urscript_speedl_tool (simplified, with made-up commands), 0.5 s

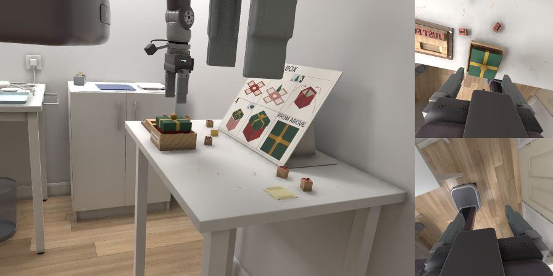R 29 10 303, 0 100 0, 26 0 -97, 94. L -82 162 1015, 0 100 0, 43 1 -90, 87. Base. Camera 313, 2 27 96, 100 -8 0

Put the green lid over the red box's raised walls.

right: speedl(in_tool([0.000, 0.000, 0.000, 0.00, 0.00, 0.00]), a=5)
right: rq_move(0)
left: speedl(in_tool([0.001, -0.001, -0.044, 0.00, 0.01, 0.00]), a=5)
left: rq_move(0)
set_base([0.000, 0.000, 0.000])
